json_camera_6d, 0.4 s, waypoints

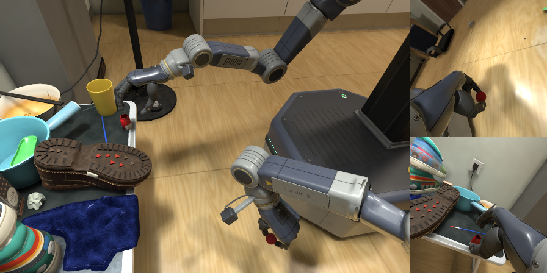R -202 -80 684, -40 82 41, -89 -25 -37, 45, tips 15 17 124, 24 77 125, 6 77 125, -10 40 66, -22 39 60. L 169 258 622, 1 61 80, -73 -54 42, 10, tips 15 -30 124, 16 -65 125, 6 -45 63, -10 -43 56, -22 -42 51. Camera 794, 3 -70 -71
{"right": {"position": [-0.202, -0.080, 0.684], "rotation": [0.200, 0.520, -0.830, -0.893, -0.252, -0.373], "gripper": 0.045, "thumb": [0.015, 0.017, 0.124], "index": [0.024, 0.077, 0.125], "middle": [0.006, 0.077, 0.125], "ring": [-0.010, 0.040, 0.066], "little": [-0.022, 0.039, 0.060]}, "left": {"position": [0.169, 0.258, 0.622], "rotation": [-0.687, 0.581, -0.438, -0.727, -0.543, 0.420], "gripper": 0.010, "thumb": [0.015, -0.030, 0.124], "index": [0.016, -0.065, 0.125], "middle": [0.006, -0.045, 0.063], "ring": [-0.010, -0.043, 0.056], "little": [-0.022, -0.042, 0.051]}}

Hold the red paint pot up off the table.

{"right": {"position": [-0.190, -0.087, 0.705], "rotation": [-0.062, 0.225, -0.972, -0.851, -0.522, -0.066], "gripper": 0.046, "thumb": [0.015, 0.016, 0.124], "index": [0.024, 0.077, 0.125], "middle": [0.006, 0.077, 0.125], "ring": [-0.010, 0.040, 0.066], "little": [-0.021, 0.039, 0.060]}, "left": {"position": [0.118, 0.210, 0.596], "rotation": [-0.854, 0.189, -0.485, -0.473, -0.671, 0.571], "gripper": 0.000, "thumb": [0.017, -0.047, 0.118], "index": [0.018, -0.047, 0.119], "middle": [0.006, -0.045, 0.063], "ring": [-0.010, -0.043, 0.056], "little": [-0.022, -0.042, 0.051]}}
